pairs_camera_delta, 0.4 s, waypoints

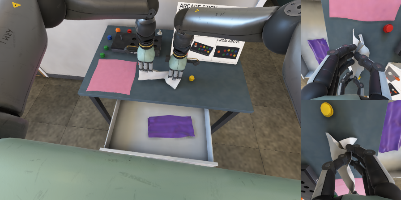R 126 -128 752, -1 49 87, -14 86 -49, 0, tips 0 -9 145, 23 -3 145, 0 8 149, -23 -4 145. L -17 -157 722, 0 50 87, 14 -86 50, 0, tips 0 17 143, 23 5 144, 0 0 146, -23 5 144. Base. Head 8 60. Camera 1476, 0 -50 -87

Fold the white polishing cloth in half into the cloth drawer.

R: position x=+10 y=-2 z=-36 rotation rx=-0.3 ry=+0.3 rz=+0.4 thumb thumb_x=+0 thumb_y=+14 thumb_z=-6 index index_x=+0 index_y=-2 index_z=-1 middle middle_x=+0 middle_y=-13 middle_z=-5 ring ring_x=+0 ring_y=-2 ring_z=-1 | L: position x=+6 y=+4 z=-21 rotation rx=-0.1 ry=+0.2 rz=+0.5 thumb thumb_x=+0 thumb_y=-4 thumb_z=-1 index index_x=+0 index_y=-1 index_z=+0 middle middle_x=+0 middle_y=+5 middle_z=-2 ring ring_x=+0 ring_y=+0 ring_z=+0 | head pan=-0.1 tilt=-0.1
